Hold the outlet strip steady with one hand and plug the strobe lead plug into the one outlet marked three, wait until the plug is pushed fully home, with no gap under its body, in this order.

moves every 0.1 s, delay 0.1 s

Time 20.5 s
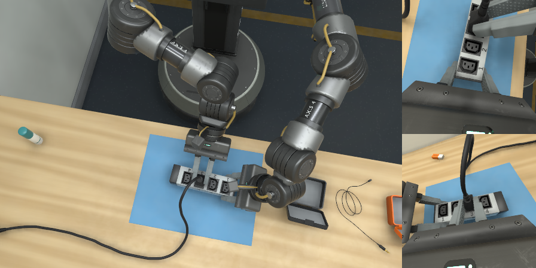C572 R496724288481563425403500524021e458663367 L514736286447584513523499597050e572664342

hold
hold
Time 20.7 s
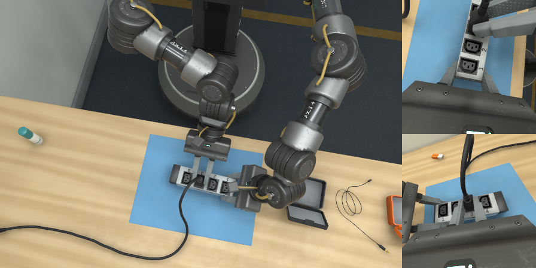C572 R496724288481563425403499524021e458663367 L514736286447584513523499597050e572664342

R500500500
hold
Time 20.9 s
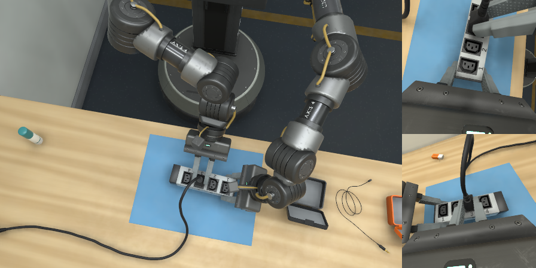C572 R496724288481563425403499524021e458663367 L514736286447584513523499597050e572664342

hold
hold
R500499501
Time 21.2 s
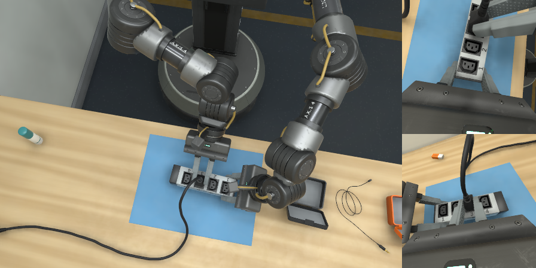C572 R496724288481563425403499524021e457663367 L514736286447584513523499597050e572664342

R500498501
R500498501500500500514
R500498501500500500503
R500499501500500500519
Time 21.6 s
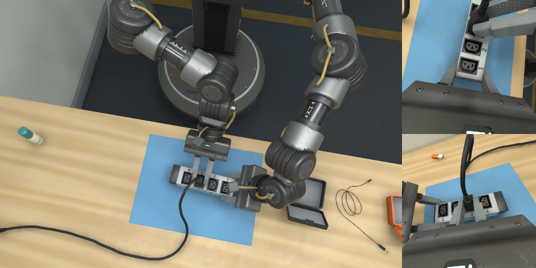C572 R496724288481563425403499524028e457663367 L514736286447584513523499597050e572664342

R501499502
R501498504500500500508
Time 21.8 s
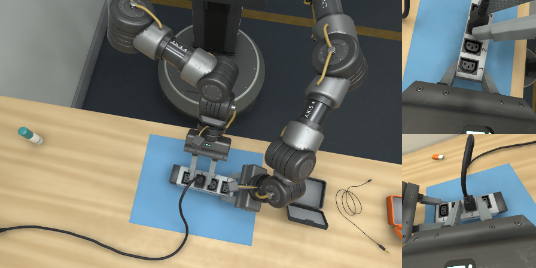C572 R497724289481563425403499524040e458663367 L514736286447584513523500597050e572664342

R502492510
R504485518500500500505e500483504 L500500500500500500514
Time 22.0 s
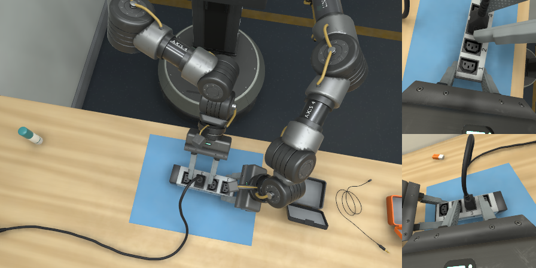C572 R497721291481563425403500524048e457662367 L514736286447584513523500597050e572664342

R506476524e504470508 L500500500500500500507
R508469527500500500508e509457514 L500499500500500500522
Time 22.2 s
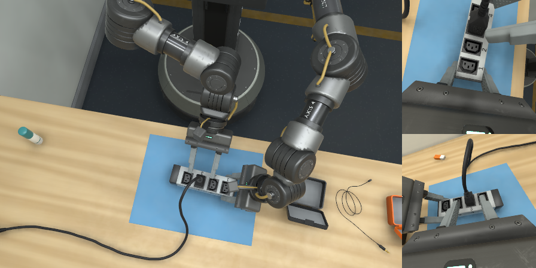C572 R498718295481563425403500524048e458656368 L514736286447584513523500597062e572664342

R508463529e511449520 L501497500
R507460530501500500504e513446525 L504493500500500500510
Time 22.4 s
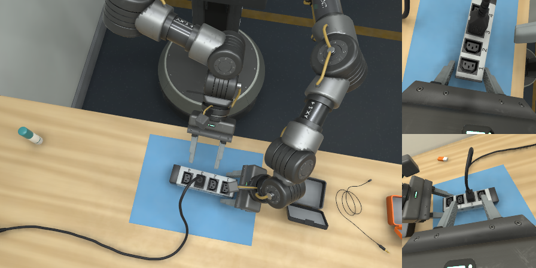C572 R500710301482563424403500523056e460646372 L514736286447584513523500597070e572664342

R505465525e512453525 L509485499
R504474518e510465521 L513478497
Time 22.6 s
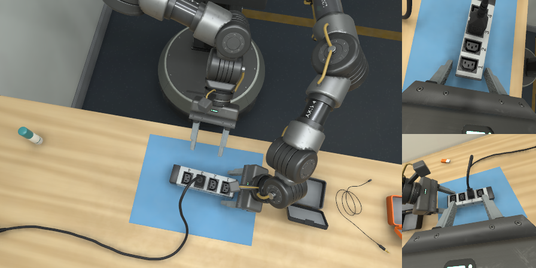C572 R501703306482563425403500523060e462635378 L516733285447584513523500597074e573662343

R502486510e508480514 L515470496
R501495504e506490508 L516464496
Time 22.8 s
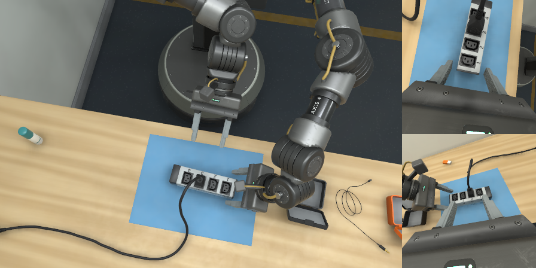C572 R502699309482563425403500523060e463631381 L519727285447584513523500597074e574659343

R500499501 L515458496
L514456497
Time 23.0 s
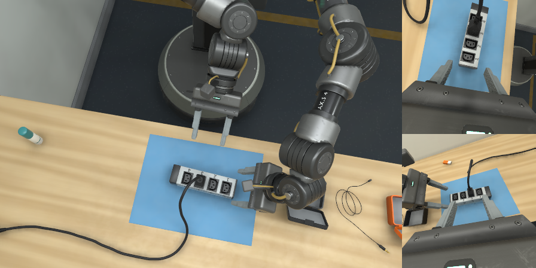C572 R502699309482564425403499523060e464630382 L523719284447584513523500597074e575654345

L511462498
L508474498
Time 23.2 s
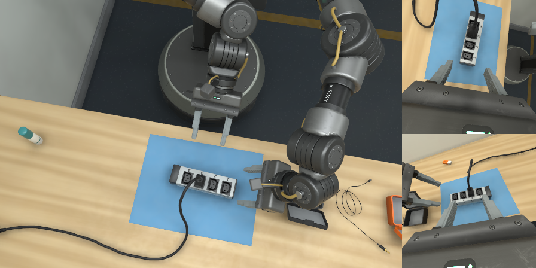C572 R502699309482564425403500523060e464630382 L525710283447584513523500597074e574650346

L504487499
hold
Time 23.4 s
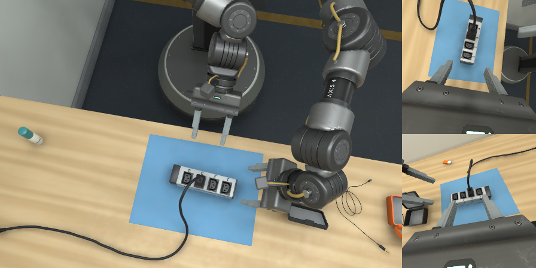C572 R502699309482564425403500523060e464630382 L526707283447584513523500597074e574648347

hold
hold
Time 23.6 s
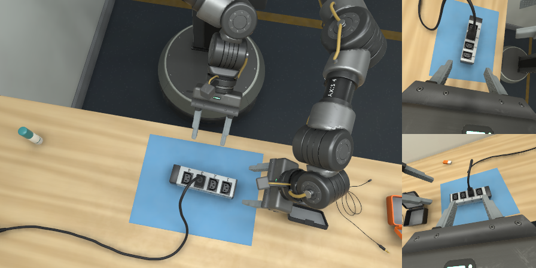C572 R502699309482564425403500523060e464630382 L526707283447584513523500597074e573648347

hold
hold
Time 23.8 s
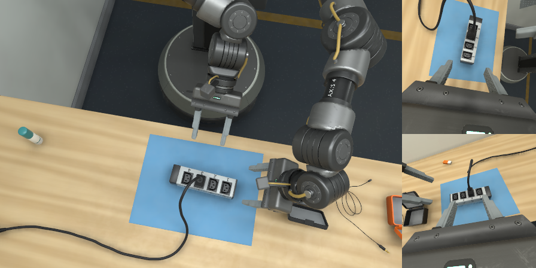C572 R502699309482564425403500523060e464630382 L526707283447584513523500597074e573648347

hold
hold
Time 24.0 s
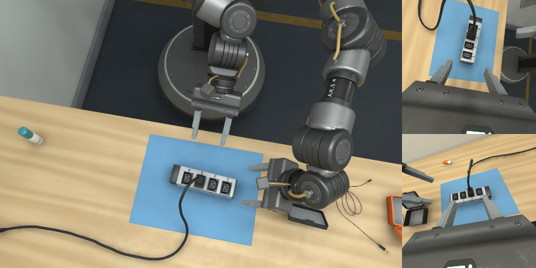C572 R502699309482564425403500523060e464630382 L526707283447584513523500597074e573648347

hold
hold
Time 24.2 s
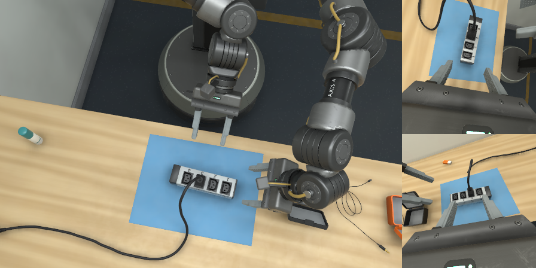C572 R502699309482564425403500523060e464630382 L526707283447584513523500597074e573648347

hold
hold
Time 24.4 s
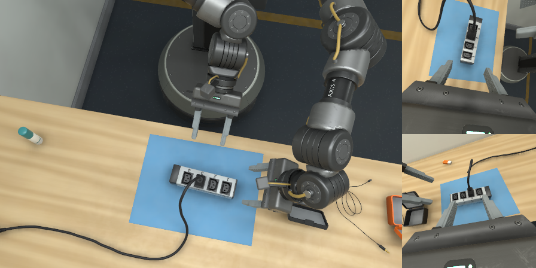C572 R502699309482564425403500523060e464630382 L526707283447584513523500597074e573648347

hold
hold
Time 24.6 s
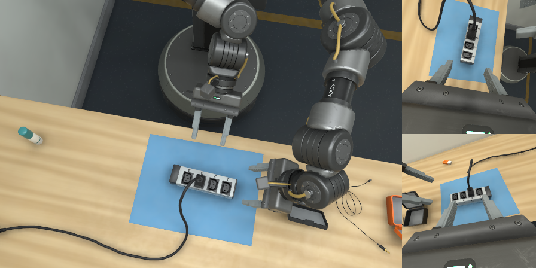C572 R502699309482564425403500523060e464630382 L526707283447584513523500597074e573648347

hold
hold
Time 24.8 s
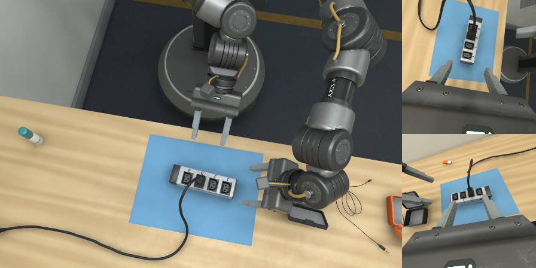C572 R502699309482564425403500523060e464630382 L526707283447584513523500597074e573648347

done
